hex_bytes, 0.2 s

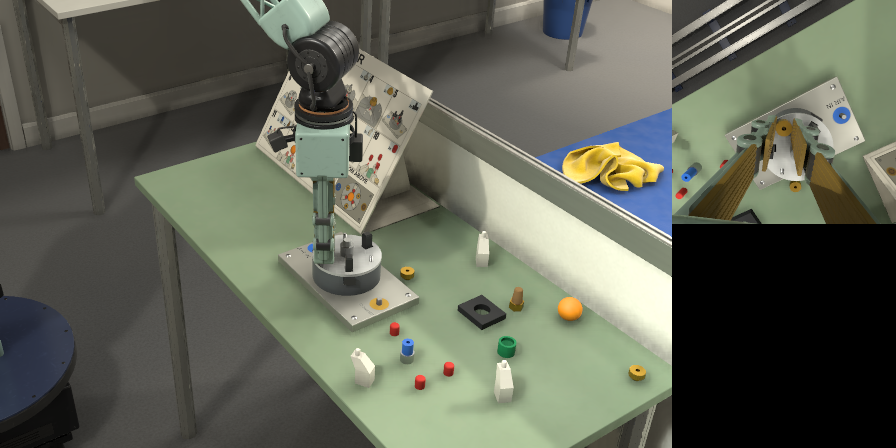R -11 836 1208, 1 100 0, 4 0 100, 24. Base. Camera 1693, 1 55 84, 100 -1 0

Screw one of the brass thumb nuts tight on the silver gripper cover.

80080080080581890EC7E800800800
